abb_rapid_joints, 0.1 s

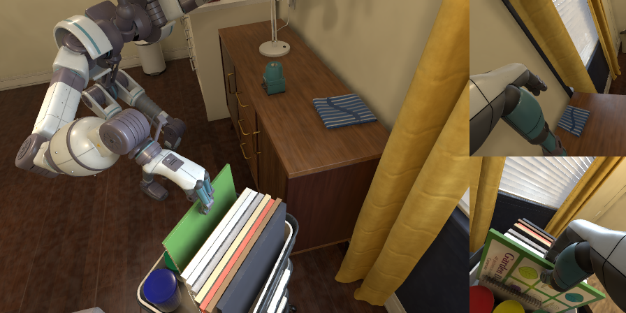R joints 95 57 -32 87 57 -70 15, 900 -507 160, 21 1 -98, 98 0 21, 2, tips 21 45 153, 30 67 154, 6 68 154. L joints 145 44 -56 106 69 -104 52, 714 179 516, 26 -1 -97, -97 0 -26, 119, tips 22 14 152, 30 -130 154, 6 -130 154. Torso joints 270. Camera 1248 -816 763, -42 57 -71, 84 53 -8
T_ROB_R: MoveAbsJ [94.7,57.2,-31.7,86.6,57.5,-70.4,14.6], vmax, fine, tool0;
T_ROB_R: g_MoveTo 2.1;
T_ROB_R: Set_thumb [21.1,44.8,152.5];
T_ROB_R: Set_index [30.1,67.0,154.5];
T_ROB_R: Set_middle [6.0,67.7,154.0];
T_ROB_L: MoveAbsJ [145.2,43.9,-56.4,105.7,69.5,-104.1,52.5], vmax, fine, tool0;
T_ROB_L: g_MoveTo 119.0;
T_ROB_L: Set_thumb [21.5,13.6,151.9];
T_ROB_L: Set_index [29.9,-129.6,153.6];
T_ROB_L: Set_middle [5.8,-130.1,154.5];
Set_torso [269.7];

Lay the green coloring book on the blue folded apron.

T_ROB_R: MoveAbsJ [100.9,56.2,-32.4,85.0,58.3,-75.8,13.4], vmax, fine, tool0;
T_ROB_R: g_MoveTo 0.0;
T_ROB_R: Set_thumb [24.1,69.6,142.8];
T_ROB_R: Set_index [29.1,50.1,147.3];
T_ROB_R: Set_middle [6.5,59.6,149.9];
T_ROB_L: MoveAbsJ [145.2,44.0,-56.3,105.8,69.5,-104.1,52.5], vmax, fine, tool0;
